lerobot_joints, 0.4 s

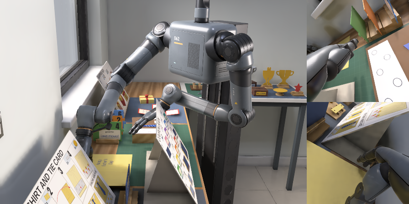R joints 47 16 -58 64 47 -45 4, 640 33 57, -3 -3 -100, 69 73 -4, 96, tips 17 -13 122, 29 106 123, 6 107 125, -18 107 121. L joints -12 9 -81 106 -44 -80 61, 235 -113 69, 1 7 -100, -96 27 0, 27, tips 58 -103 74, 33 -140 100, 6 -153 101, -22 -145 97. Torso joints 750. Base. Camera 1070 1074 717, -55 -77 -32, -82 58 1
{"right_j1.pos": 47.2, "right_j2.pos": 16.3, "right_j3.pos": -58.5, "right_j4.pos": 63.5, "right_j5.pos": 46.9, "right_j6.pos": -45.3, "right_j7.pos": 4.3, "right_grip.pos": 100, "right_thumb_x.pos": 16.8, "right_thumb_y.pos": -12.8, "right_thumb_z.pos": 121.9, "right_index_x.pos": 29.1, "right_index_y.pos": 106.0, "right_index_z.pos": 123.5, "right_middle_x.pos": 5.6, "right_middle_y.pos": 107.0, "right_middle_z.pos": 124.6, "right_ring_x.pos": -18.0, "right_ring_y.pos": 106.8, "right_ring_z.pos": 121.1, "left_j1.pos": -11.8, "left_j2.pos": 9.0, "left_j3.pos": -80.9, "left_j4.pos": 106.4, "left_j5.pos": -43.6, "left_j6.pos": -80.3, "left_j7.pos": 61.1, "left_grip.pos": 28, "left_thumb_x.pos": 57.8, "left_thumb_y.pos": -103.1, "left_thumb_z.pos": 74.4, "left_index_x.pos": 33.0, "left_index_y.pos": -140.4, "left_index_z.pos": 99.6, "left_middle_x.pos": 5.6, "left_middle_y.pos": -152.6, "left_middle_z.pos": 101.0, "left_ring_x.pos": -21.9, "left_ring_y.pos": -144.7, "left_ring_z.pos": 96.7, "t1.pos": 749.8, "forward.pos": 0.0, "left.pos": 0.0, "turn_left.pos": 0.0}

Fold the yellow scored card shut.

{"right_j1.pos": 51.6, "right_j2.pos": 7.2, "right_j3.pos": -59.5, "right_j4.pos": 44.3, "right_j5.pos": 54.8, "right_j6.pos": -38.2, "right_j7.pos": -6.1, "right_grip.pos": 100, "right_thumb_x.pos": 16.8, "right_thumb_y.pos": -12.7, "right_thumb_z.pos": 121.9, "right_index_x.pos": 29.1, "right_index_y.pos": 105.9, "right_index_z.pos": 123.5, "right_middle_x.pos": 5.6, "right_middle_y.pos": 107.0, "right_middle_z.pos": 124.6, "right_ring_x.pos": -18.0, "right_ring_y.pos": 106.8, "right_ring_z.pos": 121.1, "left_j1.pos": -11.8, "left_j2.pos": 9.0, "left_j3.pos": -80.9, "left_j4.pos": 106.4, "left_j5.pos": -43.6, "left_j6.pos": -80.3, "left_j7.pos": 61.2, "left_grip.pos": 28, "left_thumb_x.pos": 58.0, "left_thumb_y.pos": -103.5, "left_thumb_z.pos": 74.6, "left_index_x.pos": 33.0, "left_index_y.pos": -143.2, "left_index_z.pos": 95.8, "left_middle_x.pos": 5.6, "left_middle_y.pos": -152.2, "left_middle_z.pos": 101.4, "left_ring_x.pos": -22.0, "left_ring_y.pos": -144.6, "left_ring_z.pos": 96.8, "t1.pos": 749.8, "forward.pos": 0.0, "left.pos": 0.0, "turn_left.pos": 0.0}
